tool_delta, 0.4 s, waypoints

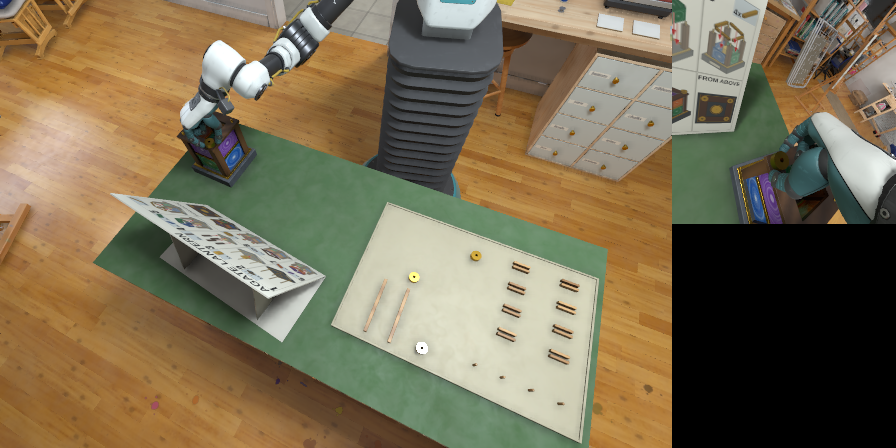R -361 654 602, -2 100 1, -95 -1 -31, 16, tips 16 25 125, 15 67 126, 6 45 70, -10 41 62, -22 40 56. Base. Camera 823, -3 88 47, 100 4 0

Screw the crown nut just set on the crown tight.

R500500500500500500487t485510499i515490499m500500499r500500499l500500500 B500500500
